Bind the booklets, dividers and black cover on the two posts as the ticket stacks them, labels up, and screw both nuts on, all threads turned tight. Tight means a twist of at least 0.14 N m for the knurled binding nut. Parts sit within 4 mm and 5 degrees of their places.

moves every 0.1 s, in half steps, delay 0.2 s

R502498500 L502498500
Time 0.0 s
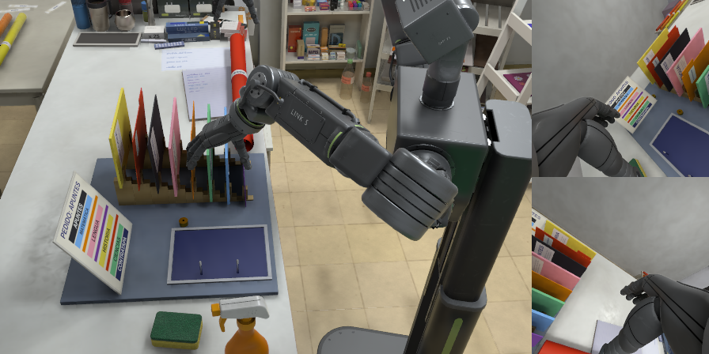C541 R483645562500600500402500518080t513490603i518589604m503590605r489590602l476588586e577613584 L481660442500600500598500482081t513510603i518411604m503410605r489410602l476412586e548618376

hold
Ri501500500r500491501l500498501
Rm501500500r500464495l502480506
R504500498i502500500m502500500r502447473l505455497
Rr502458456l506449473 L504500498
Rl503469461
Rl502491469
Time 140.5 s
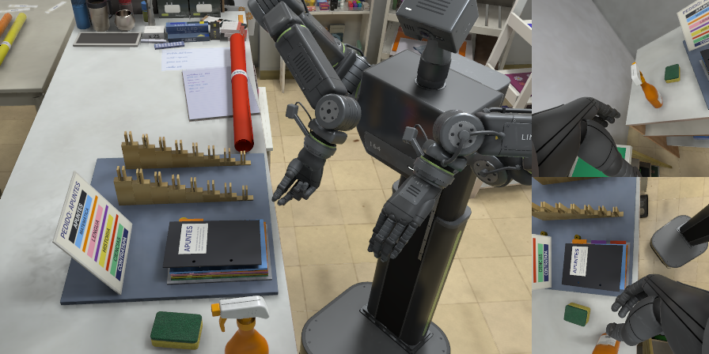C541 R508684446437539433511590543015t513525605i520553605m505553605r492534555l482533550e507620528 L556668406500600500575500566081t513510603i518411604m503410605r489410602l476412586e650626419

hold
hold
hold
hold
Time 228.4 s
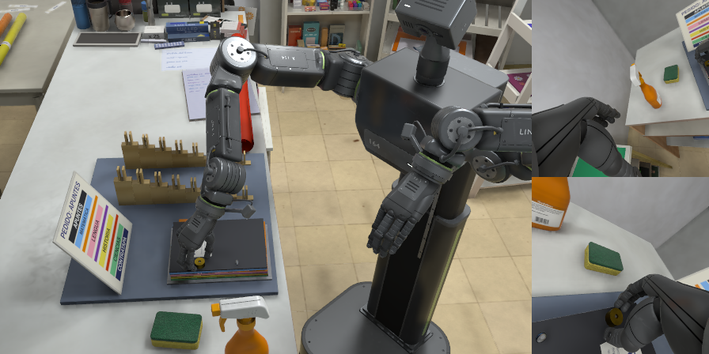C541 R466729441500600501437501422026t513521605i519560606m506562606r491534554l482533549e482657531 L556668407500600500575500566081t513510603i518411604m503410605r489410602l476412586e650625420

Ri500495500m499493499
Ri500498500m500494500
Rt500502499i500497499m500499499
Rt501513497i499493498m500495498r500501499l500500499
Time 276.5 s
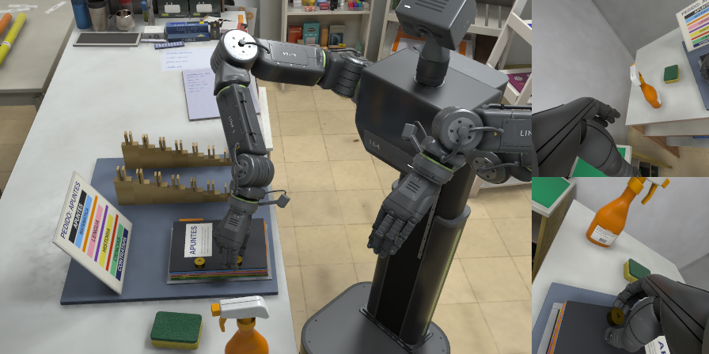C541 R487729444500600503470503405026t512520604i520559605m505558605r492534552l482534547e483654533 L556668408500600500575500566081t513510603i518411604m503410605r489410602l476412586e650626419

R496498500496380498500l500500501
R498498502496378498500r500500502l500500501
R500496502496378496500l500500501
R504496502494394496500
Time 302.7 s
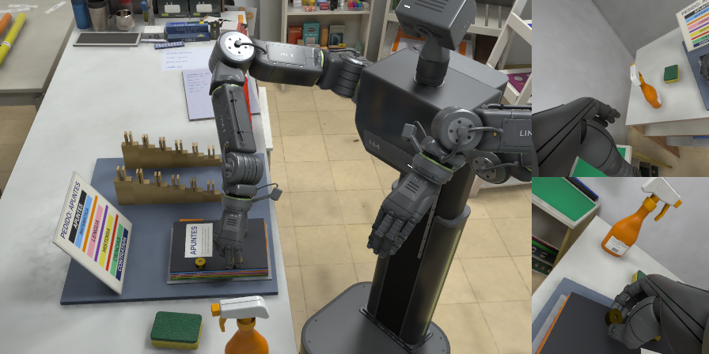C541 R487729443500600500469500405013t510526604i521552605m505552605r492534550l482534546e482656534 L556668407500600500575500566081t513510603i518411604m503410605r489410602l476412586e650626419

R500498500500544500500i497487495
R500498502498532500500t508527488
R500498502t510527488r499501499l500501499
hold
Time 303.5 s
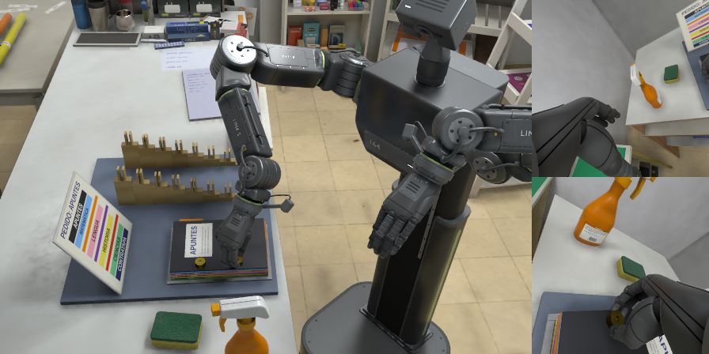C541 R487729443500600500442500419012t508526603i520550604m505553605r491535547l482535543e483656530 L556668407500600500575500566081t513510603i518411604m503410605r489410602l476412586e650626419

R500500502500510500500t513527488
R500500502500520500500
R502500502500528500500
R502500502500530500500
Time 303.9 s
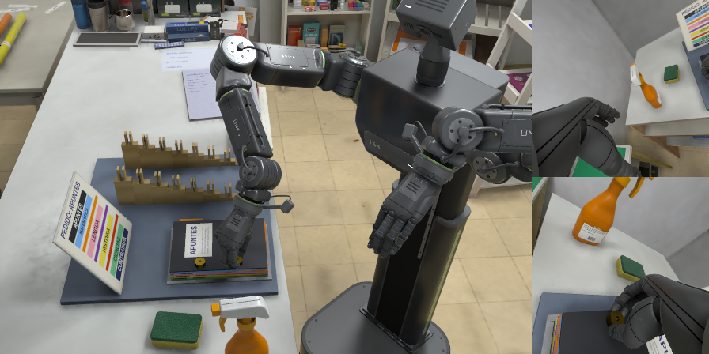C541 R487729443500600500439500421013t510526604i520550604m505552605r492536547l482535543e483656529 L556668407500600500575500566081t513510603i518411604m503410605r489410602l476412586e650626419

R502500502500522500500
hold
hold
hold
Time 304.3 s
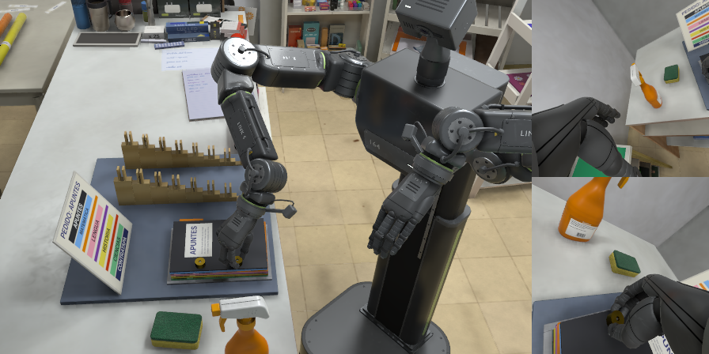C541 R487729442500600500429500430013t511526604i520550604m505553605r492536547l482535543e484656527 L556668407500600500575500566081t513510603i518411604m503410605r489410602l476412586e650626419

hold
R500500502500514500500t512528487m499484492
R500500504500528500500e510494477
R500500504500540500500
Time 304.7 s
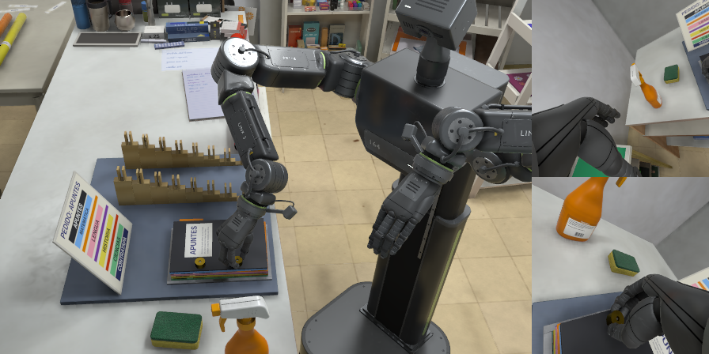C541 R487729442500600500428500431013t511526604i520550604m505553605r492536547l482535543e484656527 L556668407500600500575500566081t513510603i518411604m503410605r489410602l476412586e650626419

R500500504500542500500
R500498502500532500500
hold
hold
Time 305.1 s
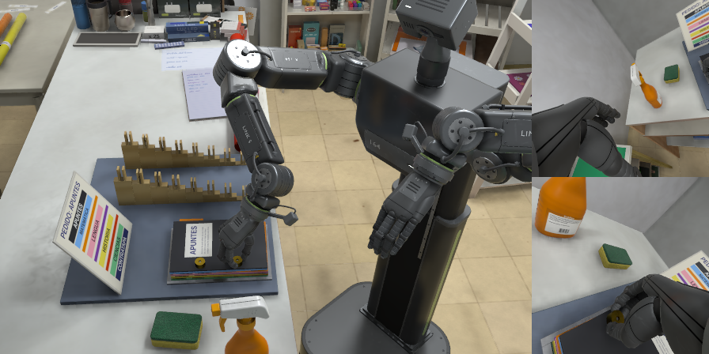C541 R487729442500600500415500447012t513526604i520551605m504552605r492536547l482535543e486656523 L556668407500600500575500566081t513510603i518411604m503410605r489410602l476412586e650626419

Rt508527487
hold
hold
R500500504500514500500
R500500504500528500500
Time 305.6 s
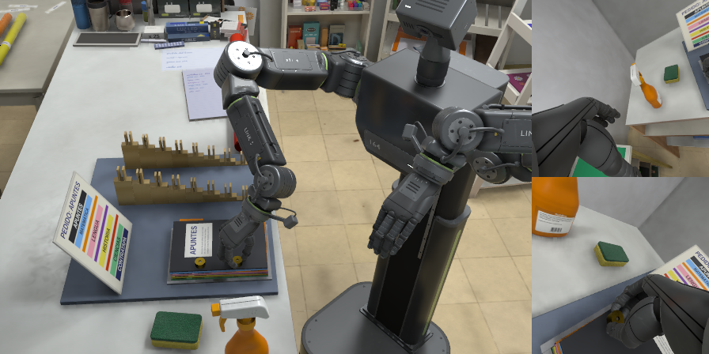C541 R487729442500600500414500449012t513526604i520551605m504552605r492536547l482535543e486656522 L556668407500600500575500566081t513510603i518411604m503410605r489410602l476412586e650626419

R500500504500540498500e519490465
R500500502500542500500e525480460
R500498502500532500500
hold
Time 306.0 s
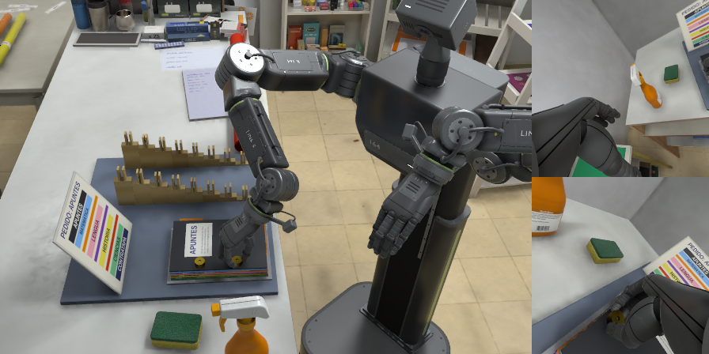C541 R487729442500600500407500464012t513526604i520551605m504552605r492536547l482535543e488654518 L556668407500600500575500566081t513510603i518411604m503410605r489410602l476412586e650626419

hold
hold
hold
hold
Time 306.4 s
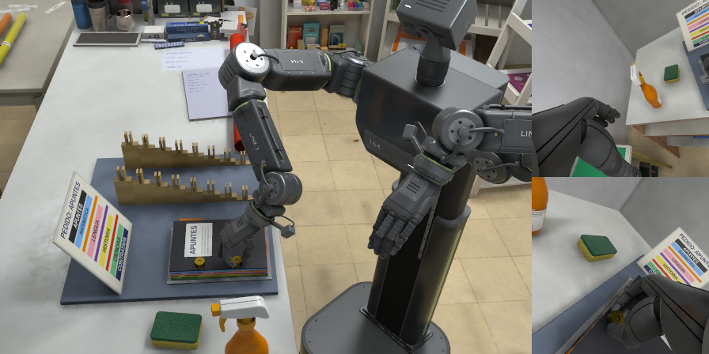C541 R487729442500600500404500472012t512526604i520550605m504552605r492536547l482535543e490653516 L556668407500600500575500566081t513510603i518411604m503410605r489410602l476412586e650626419

R500500504500514500500e513490485
R500500504500528500500e522484472
R500500504500540500500
R500498504500542500500
R500498504500532500500
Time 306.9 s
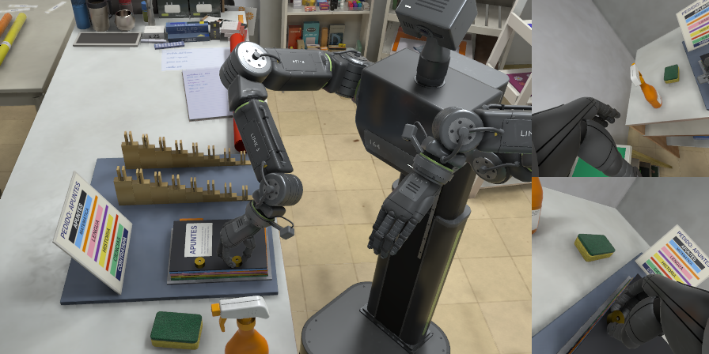C541 R487729442500600500402500479012t512526604i520551605m504553605r492536547l482535543e492651513 L556668407500600500575500566081t513510603i518411604m503410605r489410602l476412586e650626419

hold
hold
hold
hold
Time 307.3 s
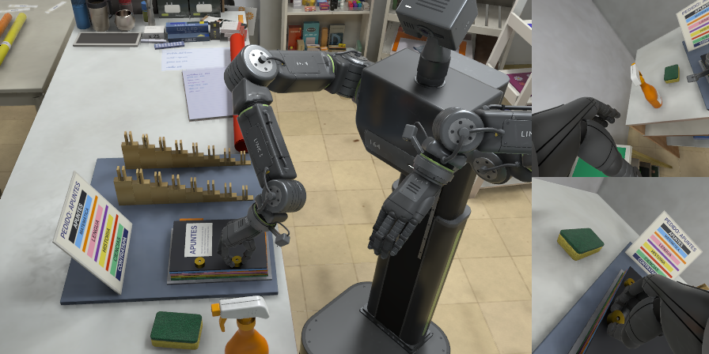C541 R487729442500600500400500495012t512526604i520550605m504552605r492536547l482535543e494652510 L556668407500600500575500566081t513510603i518411604m503410605r489410602l476412586e650626419

R500500504500516500500e515492483
R500500504500528500500e529484470
R500500504500540500500e537482463
R500498504500542500500e537484463
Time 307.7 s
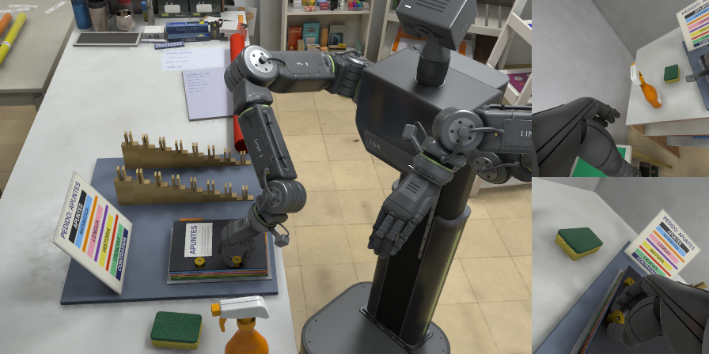C541 R487729442500600500400500499012t512526604i520550605m504552605r492536547l482535543e495651508 L556668407500600500575500566081t513510603i518411604m503410605r489410602l476412586e650626419

R500498504500532500500
Rt509528488i497487495m500482491
R501498508t497522490i498490496m501485493
Rt494511495
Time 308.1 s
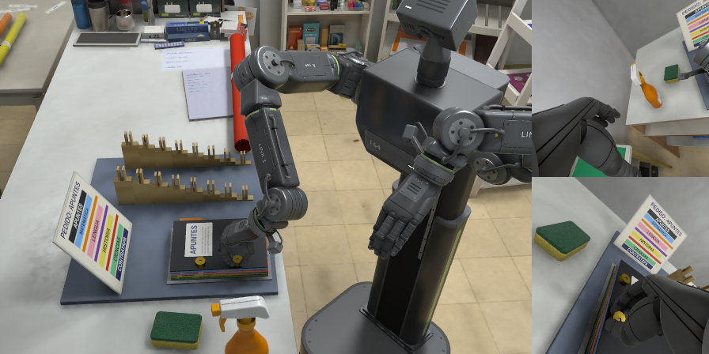C541 R486729442500600500402500518000t522538600i519546603m503551605r492536547l482535543e500649504 L556668407500600500575500566081t513510603i518411604m503410605r489410602l476412586e650626419

Ri499489496m503489495
Rt493511495
Rt496509495
R504496500t495503499i500493498m499491497r500500501l500500501
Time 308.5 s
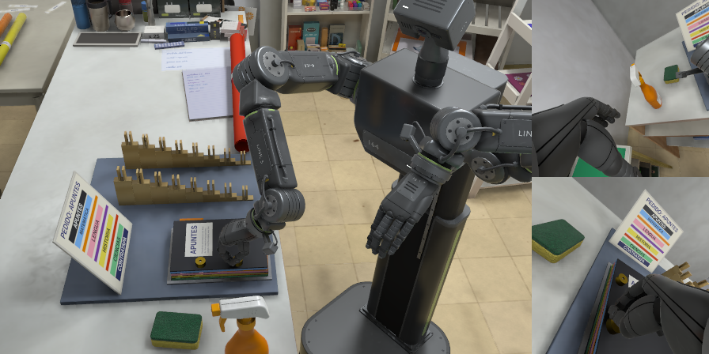C541 R486729443500600500402500521000t523544598i518546603m506548604r492536547l482535543e500648504 L556668407500600500575500566081t513510603i518411604m503410605r489410602l476412586e650626419

R496494498t493492504i501500500m499499499r500498505l500499503
R496490496t491483506i502506501m500505501l501497505
R496484496t490483506m500505501r500499507l501498505
R500482498t488476504i501509501m500510501
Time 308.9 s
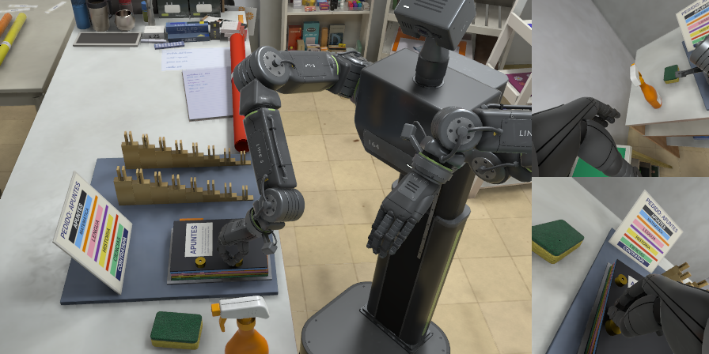C541 R485729442500600500402500521000t522540600i519548604m505549604r492534551l482534546e500649504 L556668408500600500575500566081t513510603i518411604m503410605r489410602l476412586e650626419

R506482502500496500500t487474502i500508500m500509500l500500502
R513484509498484500500t488476500m500506500
R515488513498466500500t496490500i500503500l500500501e492476525
R511492511500434498500t503503500
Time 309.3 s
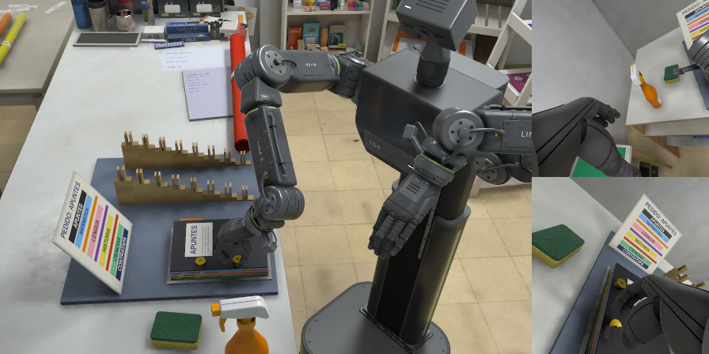C541 R486726442500600500402500518031t509514604i520558605m505559605r492534555l482533549e500647505 L556668407500600500575500566081t513510603i518411604m503410605r489410602l476412586e650626419

R505496508500410498500t505508501e458492567
R503500506500410500500t504508500e452506568
R502500504498426500500
R502498504498454500500
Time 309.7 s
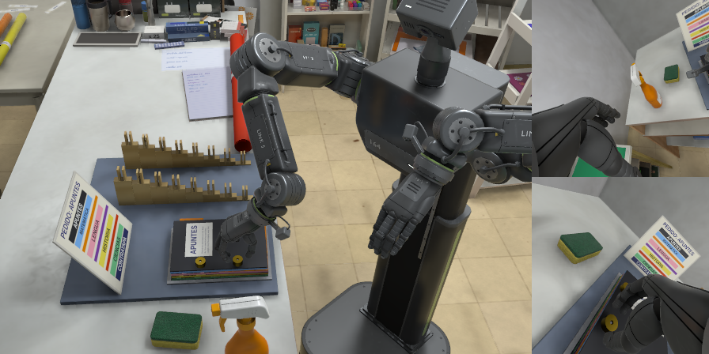C541 R487726443500600501402500478029t512518605i520559605m505559605r492534555l482533550e495645513 L556668407500600500575500566081t513510603i518411604m503410605r489410602l476412586e650626419

hold
hold
hold
hold
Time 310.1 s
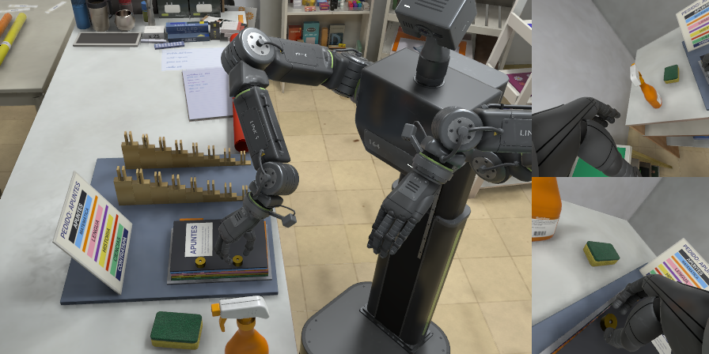C541 R487725443500600500409500459027t513519604i520559605m505559605r492534555l482533550e492645518 L556668407500600500575500566081t513510603i518411604m503410605r489410602l476412586e650626419

hold
R492494503500496500500
R484490503500490500500e487510517
R464486501500478500500e475522534
R448488502500468500500e470524544
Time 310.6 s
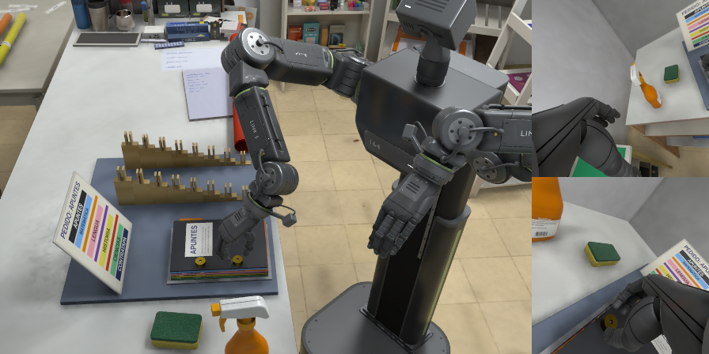C541 R486725443500600500409500458027t513519604i520559605m505559605r492534555l482533550e491646519 L556668407500600500575500566081t513510603i518411604m503410605r489410602l476412586e650626419

R432490500500460500500
R424494502498454500500
R424500500498454502500e470538546
R432506500498458502500e471548540
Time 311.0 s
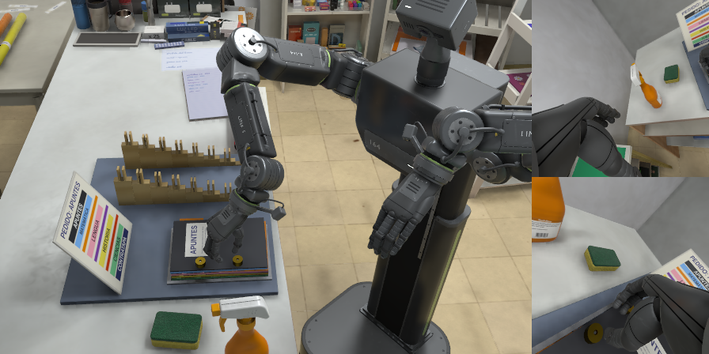C541 R478723442501600501418501443027t513519604i520559605m505559605r492534555l482533550e487649526 L556668407500600500575500566081t513510603i518411604m503410605r489410602l476412586e650626419

R448512502498470502500
R466514503500480500500
hold
R494504502
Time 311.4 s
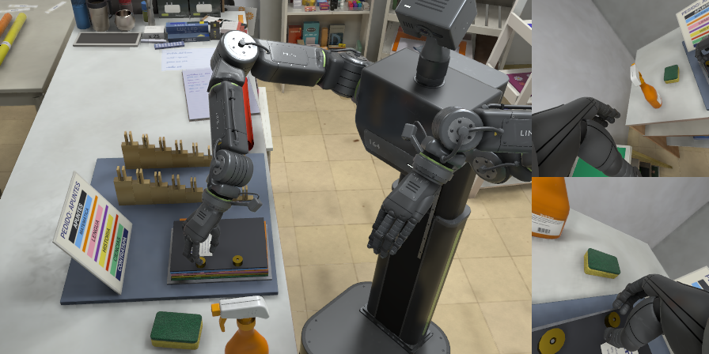C541 R468725442500600500432500427027t513519604i520559605m505559605r492534555l482533550e483655531 L556668407500600500575500566081t513510603i518411604m503410605r489410602l476412586e650626419

hold
hold
hold
R502506502500494502500
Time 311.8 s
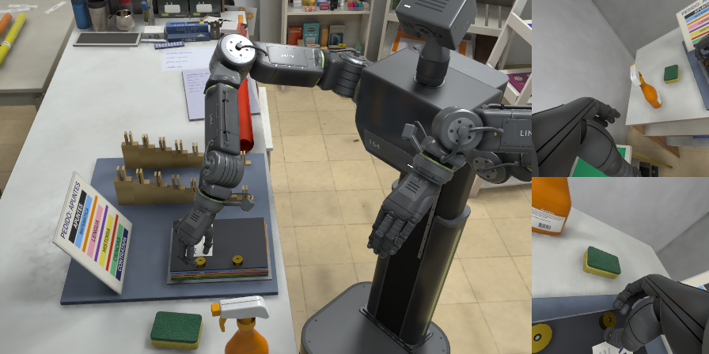C541 R466726442500600500434501425027t513519604i520559605m505559605r492534555l482533550e483656532 L556668407500600500575500566081t513510603i518411604m503410605r489410602l476412586e650626419

R504512502500488500500
R504518502
R504516502
R502512502
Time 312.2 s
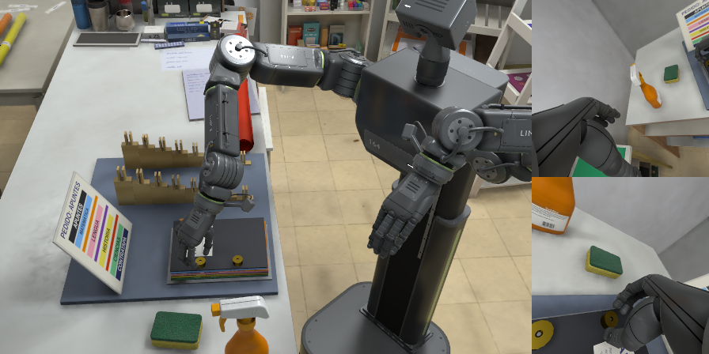C541 R467727442500600501438501422027t513519604i520559605m505559605r492534555l482533550e482657532 L556668407500600500575500566081t513510603i518411604m503410605r489410602l476412586e650626419

hold
R502502502
Rt500502500i500498500m500497500
Rt500504500i500496500m500495500
